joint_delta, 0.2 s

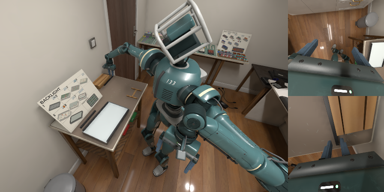R joints 47 85 -104 39 138 -55 -103, 191 -768 46, 0 0 -100, 66 -75 0, 26. L joints 110 84 -75 137 -76 109 -104, 303 330 386, 22 10 -97, 38 -92 0, 110. Torso joints 491. Base. Camera 512 431 884, -39 -61 -69, -87 49 5

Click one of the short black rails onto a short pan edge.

R492493499494509506497500 B500500500
